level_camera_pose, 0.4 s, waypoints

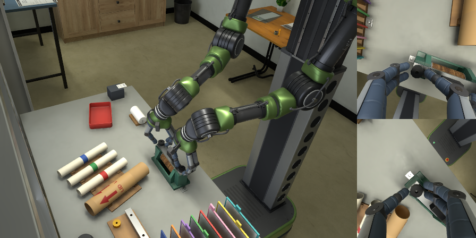R -13 823 868, 9 99 9, 99 -8 -10, 30, tips 0 -24 146, 12 22 146, -12 23 147. L 68 824 738, -2 99 -13, -70 8 71, 30, tips 0 24 145, 12 -22 146, -12 -23 146. Base. Camera 921, 4 63 77, 100 -7 0
R497706467509599509599492490030t500500500i500500500m500500500 L517706435498599487430508571030t500500500i500500500m500500500 B500500500

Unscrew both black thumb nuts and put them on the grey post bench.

R497706467512599497534493406031t500499500i500501500 L517706435488599497533507594030i500499500m500499500
